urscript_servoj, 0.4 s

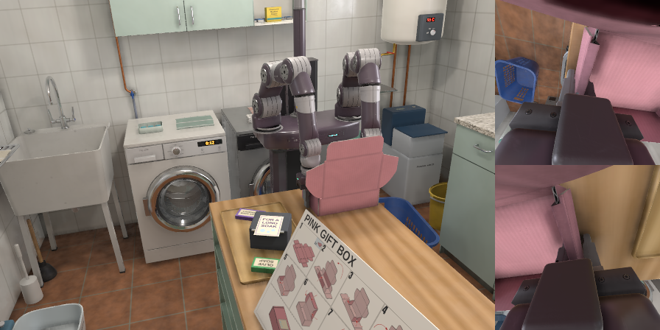R joints -11 31 34 102 2 13 8, 391 -124 15, 0 1 -100, 1 -100 -1, 23. L joints -14 29 37 98 0 17 15, 392 105 24, -1 0 -100, 1 -100 0, 13. Torso joints 759. Base. Camera 1630 -613 746, -90 19 -39, 23 97 -6
servoj([-0.1883, 0.5483, 0.5856, 1.7778, 0.0392, 0.2266, 0.1382]) # right
rq_move(194) # right
servoj([-0.2451, 0.4983, 0.6410, 1.7165, 0.0033, 0.2935, 0.2537]) # left
rq_move(220) # left
set_torso([0.759])
set_base([0.000, 0.000, 0.0000])

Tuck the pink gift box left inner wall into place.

servoj([-0.1900, 0.5686, 0.5872, 1.7638, -0.0056, 0.2224, 0.1848]) # right
rq_move(196) # right
servoj([-0.2448, 0.5556, 0.6462, 1.6737, 0.0083, 0.2837, 0.2489]) # left
rq_move(232) # left
set_torso([0.758])
set_base([0.000, 0.000, -0.0001])
